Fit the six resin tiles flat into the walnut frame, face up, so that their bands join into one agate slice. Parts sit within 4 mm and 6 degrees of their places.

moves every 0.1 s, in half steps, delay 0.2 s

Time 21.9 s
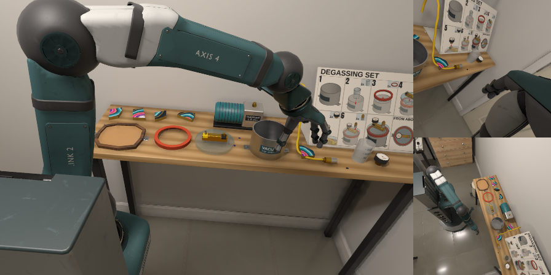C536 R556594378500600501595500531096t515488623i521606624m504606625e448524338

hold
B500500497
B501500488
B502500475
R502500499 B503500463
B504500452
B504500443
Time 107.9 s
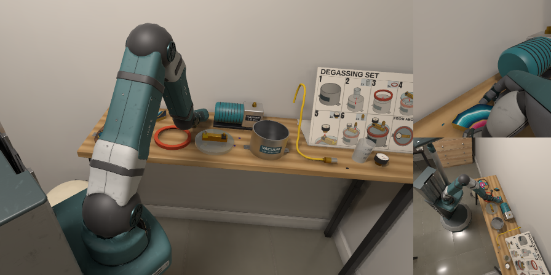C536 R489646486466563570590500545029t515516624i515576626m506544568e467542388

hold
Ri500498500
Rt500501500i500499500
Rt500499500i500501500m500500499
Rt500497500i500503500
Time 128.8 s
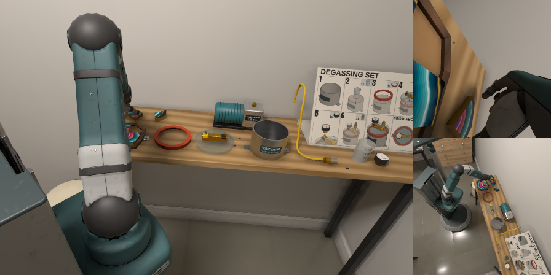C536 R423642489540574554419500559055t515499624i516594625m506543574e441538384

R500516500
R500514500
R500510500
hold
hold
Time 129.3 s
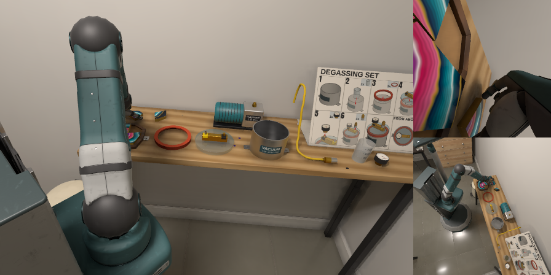C536 R423646489540572556418500558055t515499624i516594625m506543574e440540387

hold
Rt500514500i500487500
hold
Rt500513500i500488500
Rt500501500i500499500m500500499
Ri500498500m500500498
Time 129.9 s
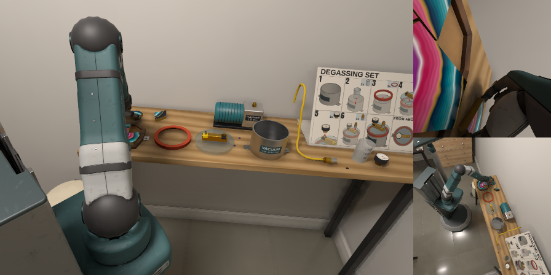C536 R423646489540572556418500558041t515508624i515585625m507544574e440540387

Rm500500497
R500498500497502501500t500503500i500497500
R500498500494506506500m500500498
R501496503485512512500
R502496507476520519500
R501496509473528524500
R501496509471534528500
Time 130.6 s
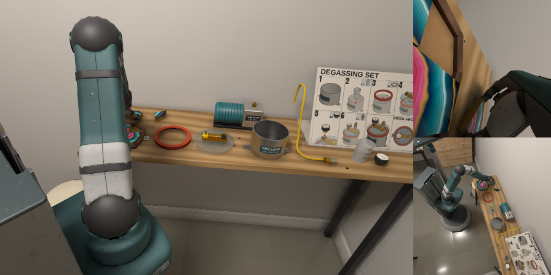C536 R423646489538581544424500565041t515508624i515584625m507544571e440540387

R501494509473538531500
R503496510477540530500
R505498510481542530500
R506498508485544531500
R506498506488542530500
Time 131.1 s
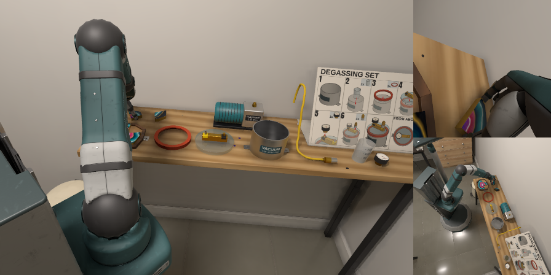C536 R424645491522597512452500588041t515508624i515584625m507544571e441542390

R506498506490540528500
R504500506494534523500
R503500503497522516500
R504498501499512508500
hold
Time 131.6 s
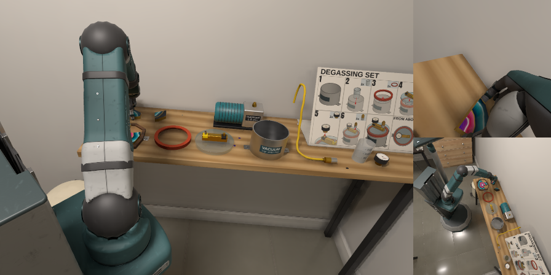C536 R424645492501600500484500599041t515508624i515584625m507544571e443543391

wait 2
Rt500507500i500493500m500500499
Rt500511500i500489500m500500497
R501496498t500513499i501488499
R501492498i501487499m500500497
R499486496m500500497
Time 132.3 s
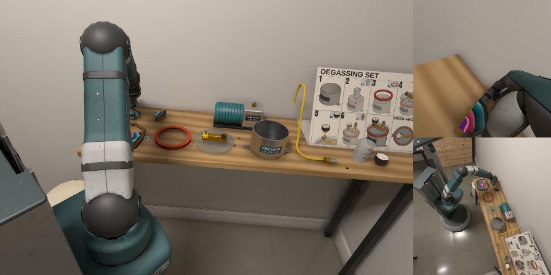C536 R424645492500600500486500599039t515509624i515583625m507544569e443543391

R501482492m500500497
R507478475m500500497
R512474453498500499500
R518472430
R521478414496502499500m500501499
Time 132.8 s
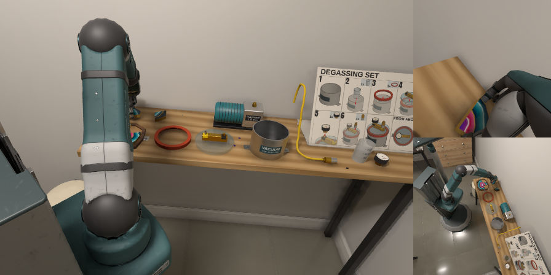C536 R425641488500600500486500599039t514510624i515583625m507544564e444538385

R522490410
R520500418496502499500
R515504437
R511504461
R506502483
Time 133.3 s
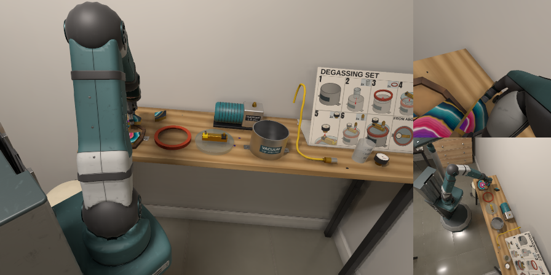C536 R430637466500600498487502599039t514510624i515583625m507545563e447530369

R502500494
R501500498498500499500
hold
hold
R500502500499502502500
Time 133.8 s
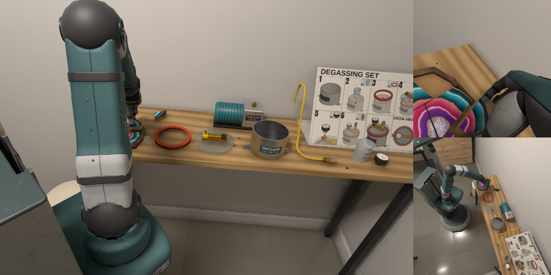C536 R431638462500600497487503599039t514510624i515583625m507545563e447529367

R500504500
R500508500
R500510500502500501500
R500508500
R498506499
